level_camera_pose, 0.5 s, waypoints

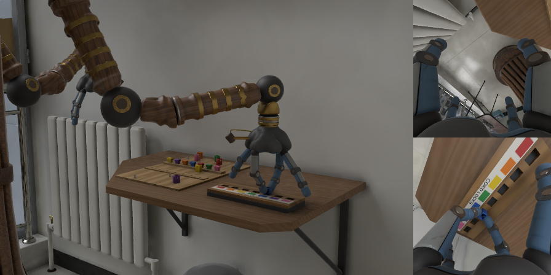R 176 383 1399, 0 100 0, 72 0 69, 13, tips 0 -15 179, 136 0 165, 0 18 180, -137 0 165. L -455 257 1986, 0 100 0, 88 0 -48, 195, tips 0 110 179, 110 0 179, 0 -110 179, -110 0 179. Camera 432, 0 17 99, 100 0 0
R544596600500600500572500569013t500500500i500500500m500500500r500500500 L386564746500600500588500452195t500500500i500500500m500500500r500500500

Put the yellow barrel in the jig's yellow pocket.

R544596599500600500572500569027t500493500i506500496m500506500r495500496
